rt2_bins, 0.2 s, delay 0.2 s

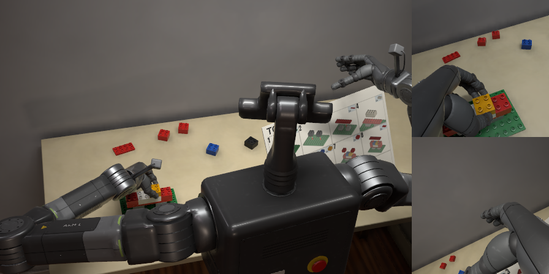R 369 -335 383, 51 74 -43, 82 -57 -1, 96, tips 15 -12 123, 21 106 124, 4 106 125, -13 107 122, -28 104 102. L 406 163 67, -3 -46 -89, -99 10 -2, 26, tips 16 -26 124, 24 -66 125, 6 -66 125, -10 -43 56, -22 -42 51. Base. Camera -701 433 1297, 69 -26 -67, -33 -94 3

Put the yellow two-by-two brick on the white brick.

0 128 128 128 128 128 128 0 128 128 128 128 128 128 128 128 128 128 128 128 128 128 128 128 128 130 128 128 128 170 128 130 128 128 126 128 128 126 128 128 128 128 128 128 128 128 128 128
